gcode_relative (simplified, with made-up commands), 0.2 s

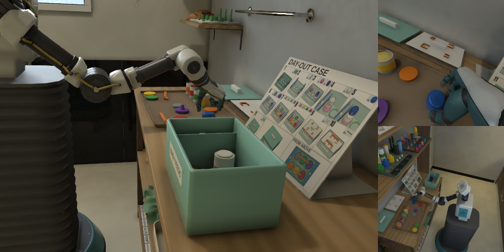R 681 -124 836, -1 34 -94, 100 1 0, 42, tips 15 8 124, 15 86 125, 6 43 74, -10 41 66, -21 39 60. Base. Camera 307 -1244 1186, 24 91 -34, 97 -24 4

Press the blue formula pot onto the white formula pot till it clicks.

G91 G1 X-0.1 Y0.3 Z-14.9
